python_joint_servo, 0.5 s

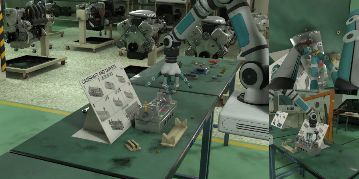R joints 28 23 111 0 47 -143, 496 -231 133, 0 0 -100, -41 91 0, 19, tips 0 -18 147, 113 -36 129, 11 14 147, -10 14 147, -112 -36 129. Torso joints 658. Base. Camera -54 1502 674, 38 -88 -29, -92 -40 3
arm.servo_j([0.489, 0.398, 1.933, 0.003, 0.812, -2.488])
arm.gripper.move(0.019)
arm.move_thumb(0.000, -0.018, 0.147)
arm.move_index(0.113, -0.036, 0.129)
arm.move_middle(0.011, 0.014, 0.147)
arm.move_ring(-0.010, 0.014, 0.147)
arm.move_little(-0.112, -0.036, 0.129)
torso.move(0.658)
base.move(0.000, 0.000, 0.000)

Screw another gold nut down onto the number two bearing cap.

arm.servo_j([0.489, 0.396, 1.936, 0.000, 0.813, -2.913])
arm.move_little(-0.113, -0.037, 0.129)
